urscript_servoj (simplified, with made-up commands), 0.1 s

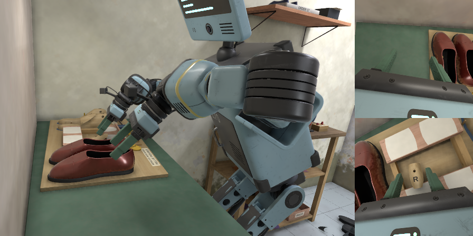R joints 98 38 -73 117 -136 90 71, 554 -146 82, 56 1 -83, 3 -100 0, 55. L joints 147 58 -116 139 -125 74 90, 489 236 167, 66 2 -75, 4 -100 0, 78. Torso joints 371. Base. Camera 485 849 423, -23 -94 -26, -97 21 11
right: servoj([1.7154, 0.6671, -1.2827, 2.0497, -2.3768, 1.5662, 1.2381])
right: rq_move(128)
left: servoj([2.5688, 1.0067, -2.0235, 2.4254, -2.1805, 1.2852, 1.5765])
left: rq_move(75)
set_torso([0.371])
set_base([0.000, 0.000, 0.0000])

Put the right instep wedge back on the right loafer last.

right: servoj([1.6903, 0.6761, -1.2945, 2.0519, -2.4313, 1.5300, 1.2481])
set_base([0.000, 0.000, -0.0001])
